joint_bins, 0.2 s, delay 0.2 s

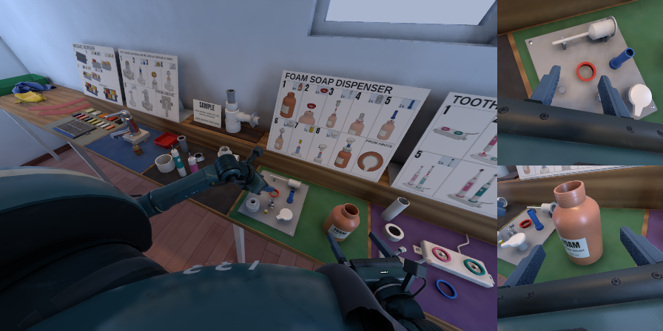R joints -24 22 -12 126 -149 23 -17, 408 -138 78, 85 46 -27, 48 -88 1, 110. L joints 17 40 -32 118 -145 65 12, 482 157 81, 58 -34 -73, -53 -85 -2, 56. Torso joints 438. Base. Camera 103 37 548, 64 32 -69, 45 -89 0

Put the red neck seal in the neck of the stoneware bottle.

128 128 128 128 128 128 128 255 130 126 127 124 130 128 127 130 128 128 128 128
